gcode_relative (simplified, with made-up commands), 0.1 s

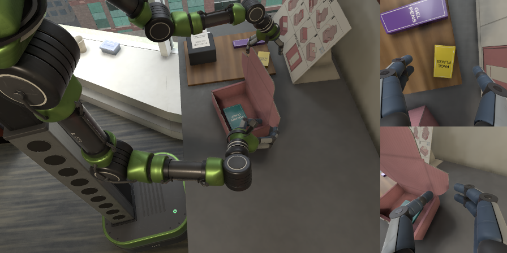R 554 -178 973, 79 45 -41, 49 -87 -1, 40, tips 0 -29 145, 12 28 147, -12 28 147. L 712 245 870, 3 18 -98, 90 -44 -5, 117, tips 0 67 145, 12 -67 146, -12 -66 146. Base. Camera 305 -640 1789, 2 55 -84, 97 -21 -11

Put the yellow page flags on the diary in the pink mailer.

T1 G91 G1 X0.0 Y-0.1 Z-0.3 A0.0 B0.0 C0.0 S39.3
